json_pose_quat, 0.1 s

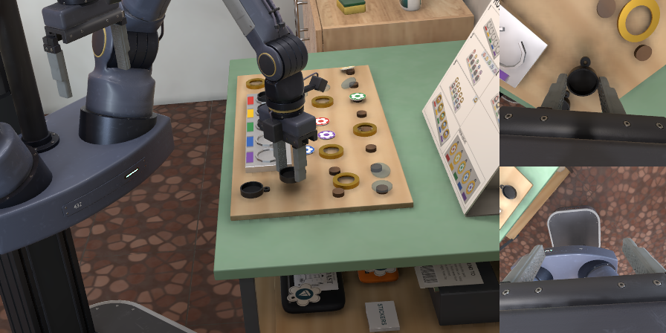R 336 -102 1133, 0 0 -100, 0 -100 0, 110. L 467 200 851, 0 0 -100, 97 -24 0, 43. Camera 1263 -812 1583, -58 65 -49, 78 62 -9
{"right": {"position": [0.336, -0.102, 1.133], "rotation": [0.000, 1.000, 0.000, -0.001], "gripper": 0.110}, "left": {"position": [0.467, 0.200, 0.851], "rotation": [0.000, -0.786, -0.618, 0.001], "gripper": 0.043}}

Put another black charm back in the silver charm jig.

{"right": {"position": [0.336, -0.101, 1.133], "rotation": [0.001, 1.000, -0.001, -0.001]}, "left": {"position": [0.438, 0.218, 0.867], "rotation": [0.001, -0.835, -0.551, 0.001], "gripper": 0.038}}
